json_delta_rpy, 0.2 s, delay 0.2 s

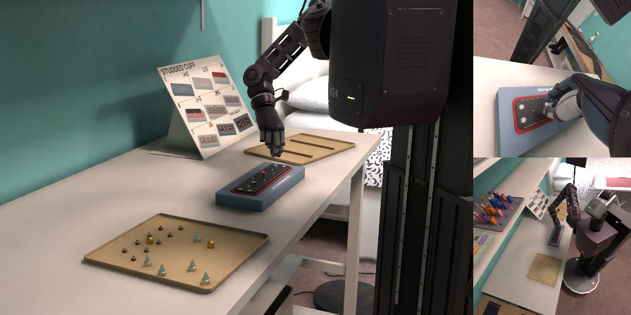R 70 -431 83, 1 1 -100, 1 100 1, 7, tips 12 30 104, 20 49 106, 6 49 104, -9 35 48, -18 35 43. Base. Camera 625 892 475, -31 -91 -27, -95 32 0

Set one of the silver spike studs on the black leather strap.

{"arm": {"position": {"x": -0.1, "y": -0.2, "z": -1.5}, "grip": 0.00}}
